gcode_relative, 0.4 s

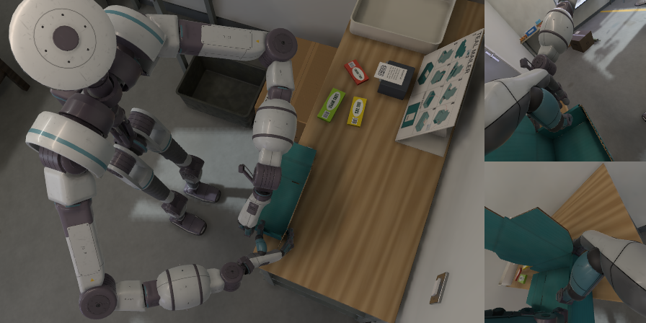R 584 -97 848, -18 96 -20, 93 10 -36, 86, tips 14 7 153, 29 113 154, 7 114 155. L 494 -110 898, -1 1 -100, 6 100 1, 23, tips 21 -37 153, 30 -80 155, 5 -80 154. Base. Camera 783 -402 2535, -23 28 -93, 91 39 -11

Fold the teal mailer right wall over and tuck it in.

T1 G91 G1 X0.0 Y0.0 Z0.0 A0.0 B0.0 C0.0 S72.2
T1 M100 (thumb) 7.0 -4.1 1.3
T1 M100 (middle) -0.9 -0.3 0.0
T2 G91 G1 X0.0 Y0.0 Z0.0 A0.0 B0.0 C0.0 S25.3
